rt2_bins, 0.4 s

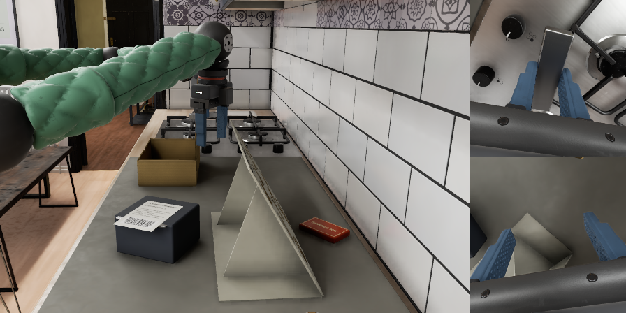R 826 -190 171, -1 0 -100, 49 87 -1, 82. L 799 322 126, 1 0 -100, -42 91 0, 26. Base. Camera 826 -1185 414, 5 96 -28, 100 -5 1

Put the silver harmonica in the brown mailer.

0 201 132 127 128 127 97 65 79 111 128 129 128 104 218 128 128 128
